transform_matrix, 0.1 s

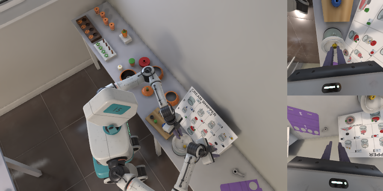R 593 -250 1091, 57 0 -82, 1 100 0, 26. L 444 -69 976, 24 -33 -91, 80 60 0, 14. Base. Camera 227 -503 2479, 4 46 -89, 97 -24 -8
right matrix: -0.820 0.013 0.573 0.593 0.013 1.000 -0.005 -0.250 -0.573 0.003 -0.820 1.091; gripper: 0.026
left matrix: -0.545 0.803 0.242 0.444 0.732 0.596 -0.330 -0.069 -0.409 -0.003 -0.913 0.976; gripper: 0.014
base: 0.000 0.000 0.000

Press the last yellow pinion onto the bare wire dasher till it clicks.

right matrix: -0.819 0.013 0.573 0.592 0.013 1.000 -0.004 -0.250 -0.573 0.004 -0.820 1.092
left matrix: -0.520 0.820 0.238 0.452 0.747 0.572 -0.340 -0.079 -0.415 0.001 -0.910 0.972; gripper: 0.000
